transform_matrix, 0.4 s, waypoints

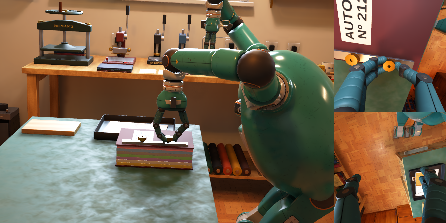R 308 -226 281, 0 0 -100, 0 100 0, 126, tips 0 -75 146, 12 74 147, -12 74 147. L 345 361 98, 1 0 -100, -95 -30 -1, 14, tips 0 16 144, 12 -16 146, -12 -16 146. Base. Camera 79 1731 538, 19 -95 -25, -98 -21 5
right matrix: -1.000 -0.001 0.002 0.308 -0.001 1.000 0.002 -0.226 -0.002 0.002 -1.000 0.281; gripper: 0.126; thumb: 0.000 -0.075 0.146; index: 0.012 0.074 0.147; middle: -0.012 0.074 0.147
left matrix: 0.300 -0.954 0.011 0.345 -0.954 -0.300 0.004 0.361 0.000 -0.012 -1.000 0.098; gripper: 0.014; thumb: 0.000 0.016 0.144; index: 0.012 -0.016 0.146; middle: -0.012 -0.016 0.146
base: 0.000 0.000 0.000

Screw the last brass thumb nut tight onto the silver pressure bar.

right matrix: -1.000 0.000 0.001 0.309 0.000 1.000 0.000 -0.227 -0.001 0.000 -1.000 0.280
left matrix: -0.557 -0.831 0.012 0.347 -0.831 0.557 0.005 0.362 -0.011 -0.008 -1.000 0.098; gripper: 0.000; thumb: 0.000 -0.001 0.137; index: 0.012 -0.003 0.141; middle: -0.012 -0.003 0.141
